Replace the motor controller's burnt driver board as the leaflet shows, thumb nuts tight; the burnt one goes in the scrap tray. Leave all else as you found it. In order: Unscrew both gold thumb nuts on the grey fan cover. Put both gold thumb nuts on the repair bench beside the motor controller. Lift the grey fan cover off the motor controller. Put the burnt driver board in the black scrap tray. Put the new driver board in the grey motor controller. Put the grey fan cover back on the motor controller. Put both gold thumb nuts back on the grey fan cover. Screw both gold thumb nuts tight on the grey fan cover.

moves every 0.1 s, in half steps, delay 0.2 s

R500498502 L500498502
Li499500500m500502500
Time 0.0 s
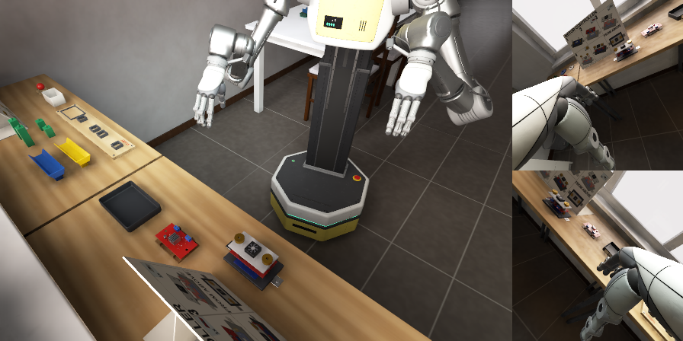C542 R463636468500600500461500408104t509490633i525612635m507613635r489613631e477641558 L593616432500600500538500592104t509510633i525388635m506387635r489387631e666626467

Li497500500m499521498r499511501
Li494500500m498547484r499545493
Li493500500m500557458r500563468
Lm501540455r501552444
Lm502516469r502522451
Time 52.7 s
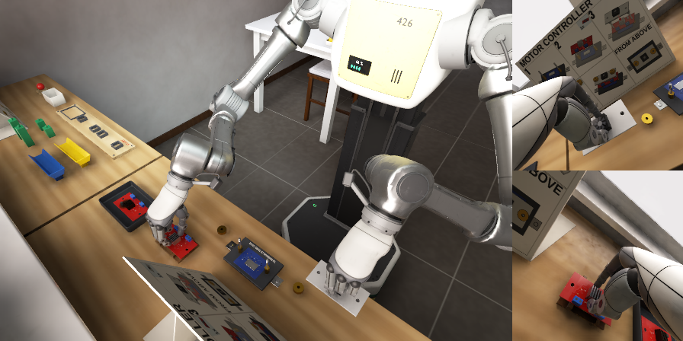C542 R445663366500600500435500424010t515532634i517568636m507547580r489543571e475629472 L538640324500600500564500577014t515471634i516431636m507451567r489453561e636626348

Rt501513495i502485494m500500496r500500497 Lt496479494
Rt501519493i503481493 Lt496479494
Rt501519494m500500497r500500497 Lt496479494
R502490502t501519494i503481494m500500497r500500497 Lt496479494
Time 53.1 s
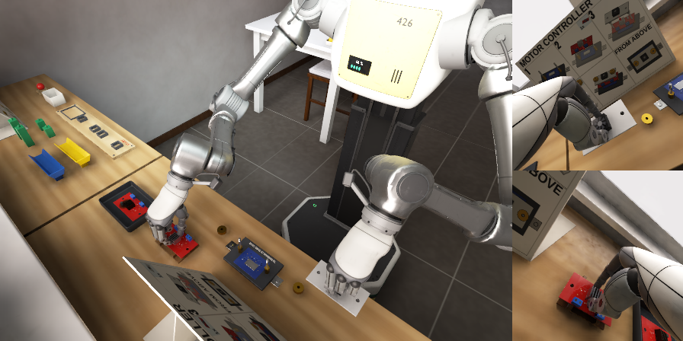C542 R445663366500600500435500424008t516532634i517566635m507547579r489543570e475629472 L538640324500600500564500577014t515471634i516431636m507451567r489453561e636626348

R502478502t501519494m500500497r500500497 Lt496479494
R502458502t501519494m500500497r500500497 Lt496479494
R506436500t501519494i503481493m500500497r500501497 Lt495479494
R526424495t501519494m500500497r500501497 Lt495479494
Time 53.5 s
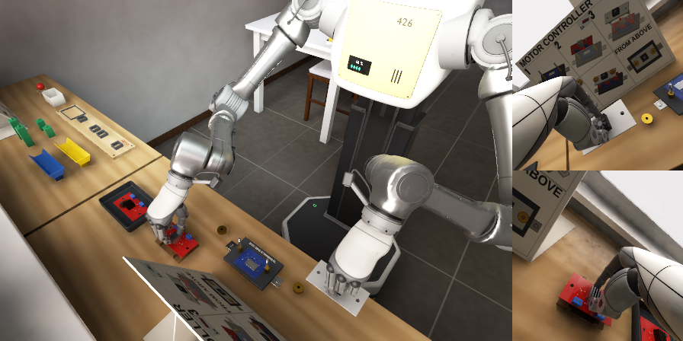C542 R445662366500600500435500424007t516533634i517565635m507548574r489543566e474628472 L538640324500600500564500577014t515471634i516431636m507451567r489453561e636626348

R553426487t501519494m500500497r500501497 Lt495479494
R581446482t501519494m500500497r500501498 Lt495478494
R597474477t501519494m500501497 Lt495478494
R605492474t501519494r500502499e532510458 Lt495478494
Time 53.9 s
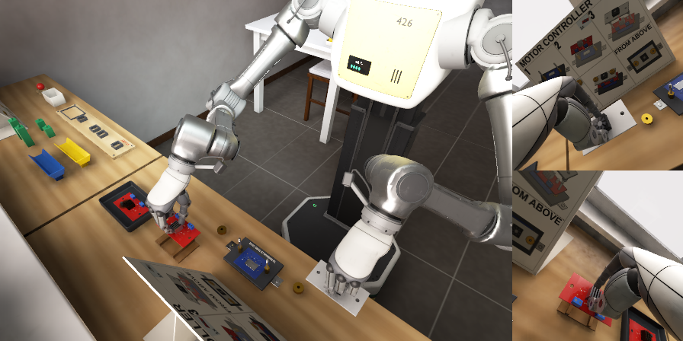C542 R450648364500600499435499424008t516533634i517565636m507548571r489545562e473626468 L538640324500600500564500577014t515471634i516431636m507451567r489453561e636626348

R607500472502498498500t501519494 Lt495479493
R605502474t501519494 Lt495479493
R605504474t501519494 Lt495478493
R599502477t501519494 Lt495479494
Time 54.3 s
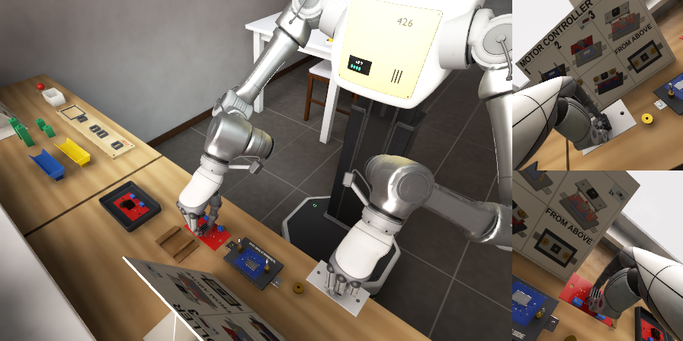C542 R471645359500600500435500424008t516533634i517565636m507549568r489547560e479628461 L539640324500600500564500577014t515471634i516431636m507451567r489453561e636626348

R589502479500498500500t501519494 Lt495479494
R567510484t501519494 Lt495479494
R538520492t501519494 Lt495479494
R514520499t501519494 Lt495479494
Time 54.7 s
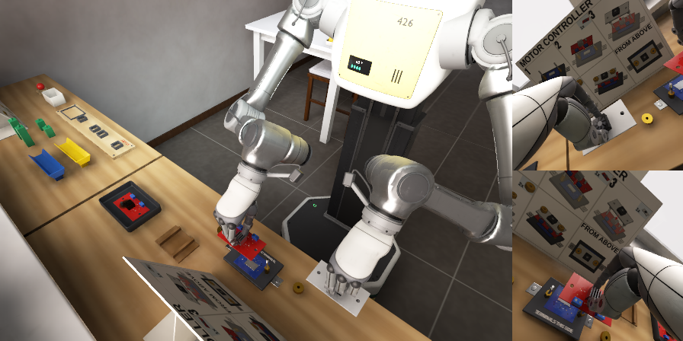C542 R491646354500600500436500423008t516533634i517565636m507549568r489547560e489631453 L539640324500600500564500577014t515471634i516431636m507451567r489453561e636626348

R504510502t501519494 Lt495479494
Rt501519494 Lt495479494
Rt501519494 Lt495478494
Rt501519494 Lt495478494
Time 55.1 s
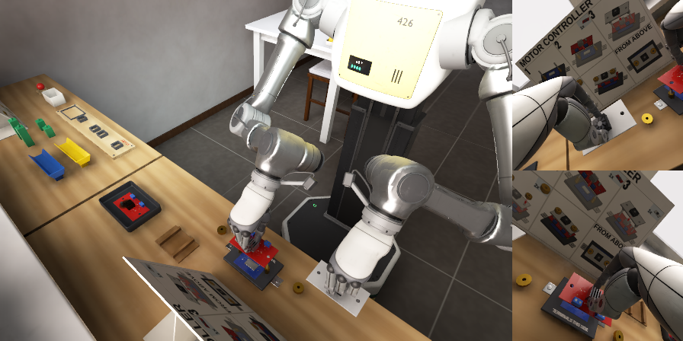C542 R496650352500600500436500423008t516533634i517565636m507549568r489547560e492633451 L539640324500600500564500577014t515471634i516431636m507451567r489453561e636626348

Rt501519494 Lt495478494
R500500504498502502500t501519494 Lt495479493
R500504504496504502500t501519494 Lt495479493
R500506504496504502500t501519494 Lt495478493
R498506502t501519494 Lt495479494
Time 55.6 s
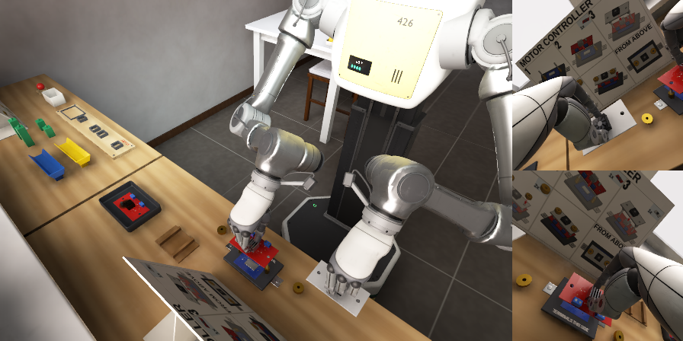C542 R496650352500600500436500423008t516533634i517565636m507549568r489547560e492633452 L539640324500600500564500577014t515471634i516431636m507451567r489453561e636626348

R500506502t501519494 Lt495479494
R500504502498500500500t501519494 Lt495479494
R500502502t501519494 Lt495479494
Rt501519494 Lt495478494
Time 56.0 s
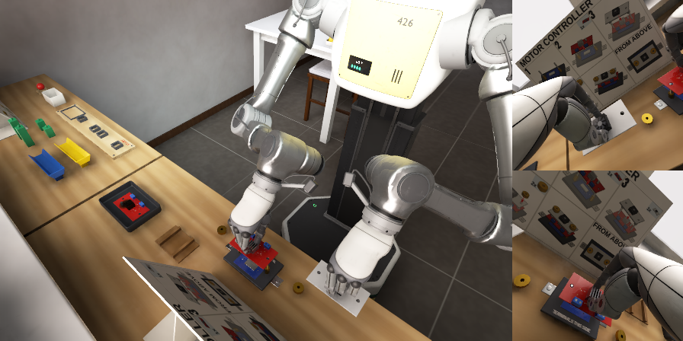C542 R496651352499600498435498424008t516533634i517565636m507549568r489547560e493634453 L539640324500600500564500577014t515471634i516431636m507451567r489453561e636626348

Rt501519494 Lt495478494
Rt501519494 Lt495478493
R500506502t501519494 Lt495479493
R500516504t501519494e496500504 Lt495479493
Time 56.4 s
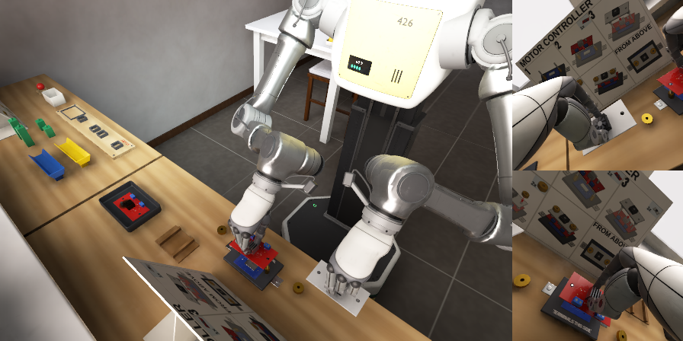C542 R496652352499600497435497424008t516533634i517565636m507549568r489547560e493634453 L539640324500600500564500577014t515471634i516431636m507451567r489453561e636626348

R500524504t501519494 Lt494479494
R500530504t501519494 Lt495479494
R502530502t501519494 Lt495479494
R502522502t501519494 Lt495478494
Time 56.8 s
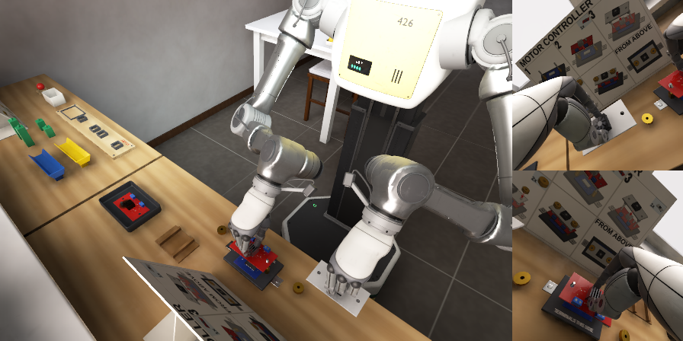C542 R496655352498600498435497424008t516533634i517565636m507549568r489547560e493635454 L539640324500600500564500577014t515471634i516431636m507451567r489453561e636626348

R502512502t501519494 Lt495478494
Rt501519494 Lt495478493
Rt501519494 Lt494478493
Rt501519494 Lt494479493
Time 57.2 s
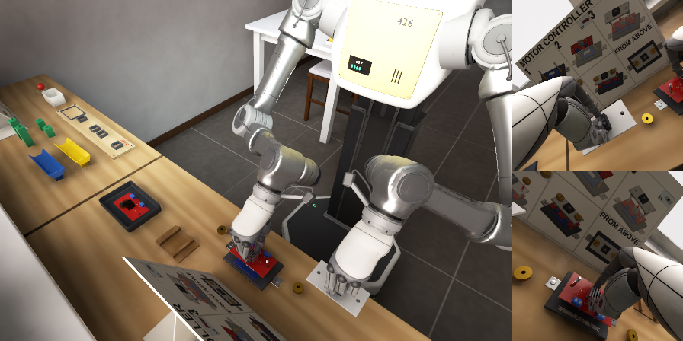C542 R496660352499600497435497424008t516533634i517565636m507549568r489547560e494636456 L539640324500600500564500577014t515471634i516431636m507451567r489453561e636626348

Rt501519494 Lt494479494
Rt501510498i502490497 Lt494479494
Rt500499500i500499500 Lt494479493
Ri500501500 Lt494478493
Lt494478493
